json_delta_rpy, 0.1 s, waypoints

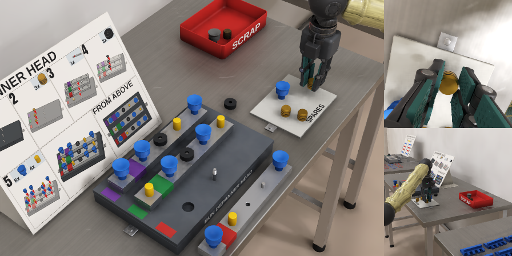R 496 -550 904, 0 0 -100, -97 26 0, 21. Base. Camera 343 642 1871, 27 -66 -70, -93 -38 0

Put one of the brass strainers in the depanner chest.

{"arm": {"position": {"x": 3.0, "y": 12.4, "z": 68.6}, "rotation": {"roll": -0.3, "pitch": -0.1, "yaw": 0.8}, "grip": 0.09}, "base": {"forward": 0.4, "left": 0.0, "turn_left": 0.0}}
